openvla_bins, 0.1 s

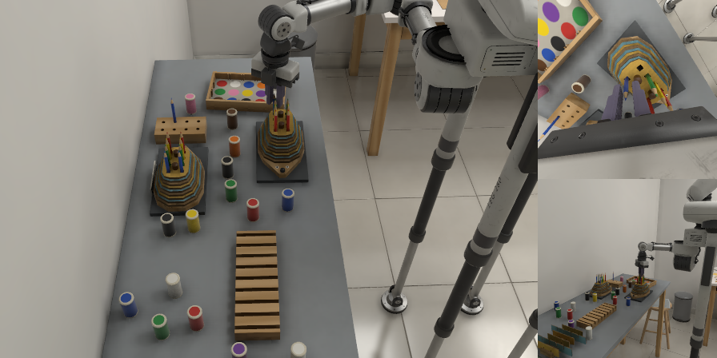R 15 -202 1437, 0 69 72, 87 35 -33, 17. Base. Camera 1032, 0 -69 -72

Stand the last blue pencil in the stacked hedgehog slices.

128 121 121 128 128 128 40 128 128 128
